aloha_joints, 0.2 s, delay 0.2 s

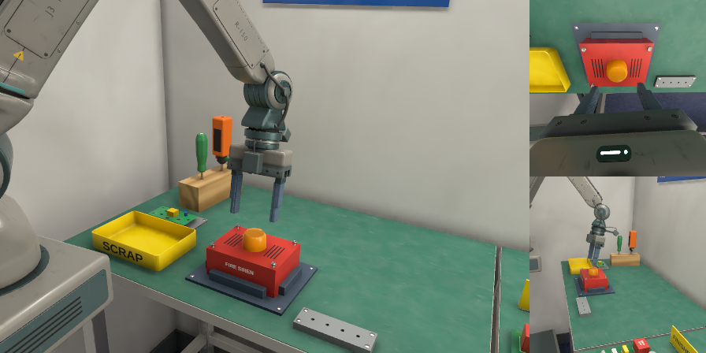R joints 41 29 7 112 -13 50 -24, 395 -272 144, -21 0 -98, -2 -100 0, 70. Torso joints 548. Base. Camera -272 -551 486, 87 34 -35, 38 -93 4
[0.719, 0.514, 0.120, 1.951, -0.228, 0.867, -0.421, 0.63, 0.548, 0.000, 0.000, 0.000]

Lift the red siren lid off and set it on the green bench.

[0.714, 0.532, 0.116, 1.952, -0.233, 0.848, -0.414, 0.63, 0.548, 0.000, 0.000, 0.000]
